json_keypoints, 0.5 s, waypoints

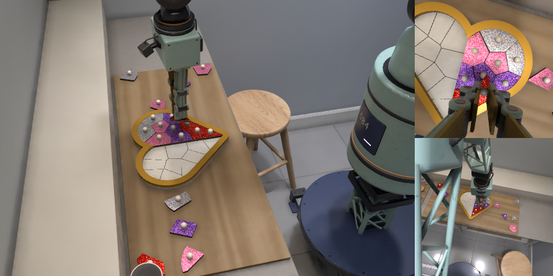R 670 -67 94, 1 -1 -100, 14 -99 1, 11. Base. Camera 772 752 783, -15 -70 -70, -98 22 -1
{"arm": {"points": [668.7, -65.7, 214.1, 667.7, -51.8, 93.9, 672.0, -82.9, 94.4]}, "base": [0.0, 0.0, 0.000]}

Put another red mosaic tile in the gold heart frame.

{"arm": {"points": [611.9, -9.5, 210.7, 603.4, -5.2, 90.7, 620.6, -15.4, 90.8]}, "base": [0.0, 0.2, 0.000]}
